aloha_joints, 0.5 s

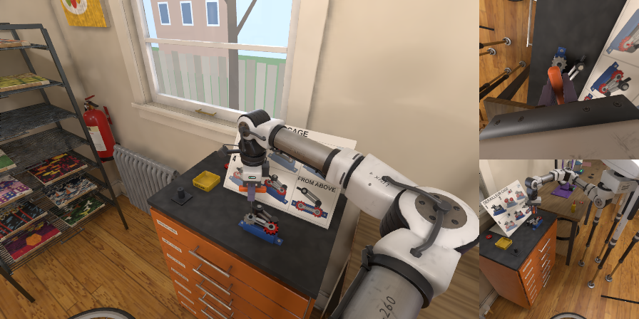R joints 63 103 -85 98 -76 93 -42, 740 -114 151, 1 0 -100, 98 -20 0, 15. Torso joints 688. Base. Head -8 33. Camera 258 -12 594, 83 -12 -55, -14 -99 0
[1.107, 1.797, -1.481, 1.716, -1.334, 1.619, -0.741, 0.14, 0.688, 0.000, 0.000, 0.000, -0.138, 0.577]

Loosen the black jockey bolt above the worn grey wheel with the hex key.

[1.108, 1.865, -1.543, 1.709, -1.280, 1.552, 0.404, 0.00, 0.688, 0.000, 0.000, 0.000, -0.138, 0.578]
